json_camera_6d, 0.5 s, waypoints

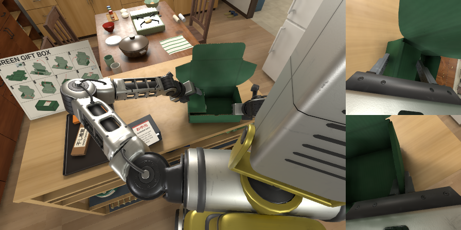R 313 -23 767, 5 1 100, 100 -2 -5, 9. L 93 -91 778, 55 8 83, 80 -34 -49, 73. Base. Camera 662, -5 -58 -81
{"right": {"position": [0.313, -0.023, 0.767], "rotation": [-0.017, -1.000, 0.012, 0.998, -0.018, -0.053], "gripper": 0.009}, "left": {"position": [0.093, -0.091, 0.778], "rotation": [-0.241, -0.937, 0.253, 0.803, -0.339, -0.491], "gripper": 0.073}, "base": [0.000, 0.000, 0.000]}

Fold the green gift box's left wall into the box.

{"right": {"position": [0.313, -0.023, 0.768], "rotation": [-0.020, -1.000, 0.003, 0.999, -0.020, -0.051], "gripper": 0.004}, "left": {"position": [0.091, -0.077, 0.798], "rotation": [-0.168, -0.962, 0.214, 0.905, -0.236, -0.353], "gripper": 0.051}, "base": [0.000, 0.000, 0.000]}
